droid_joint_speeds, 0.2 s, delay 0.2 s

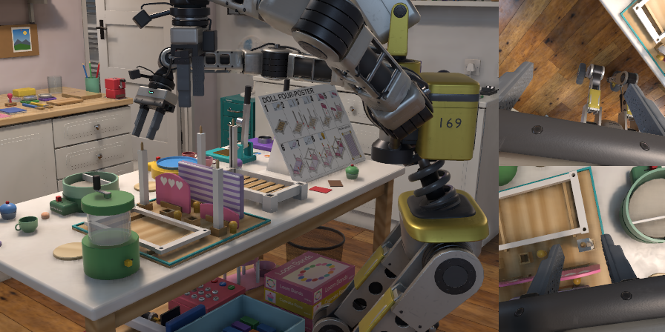R joints 93 28 -91 47 -70 69 -40, 655 -182 218, 27 41 -87, 84 -55 0, 45. L joints 141 48 -117 88 -58 104 -144, 427 283 400, 0 0 -100, 0 -100 0, 110. Torso joints 339. Base. Camera 199 1369 580, 11 -96 -27, -99 -11 0

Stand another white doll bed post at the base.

[0.00, 0.00, 0.00, 0.00, 0.00, 0.00, 0.00, 0.59, 0.00, 0.00, 0.00, 0.00, 0.00, 0.00, 0.00, 0.00, 0.000, 0.000, 0.000, 0.00]
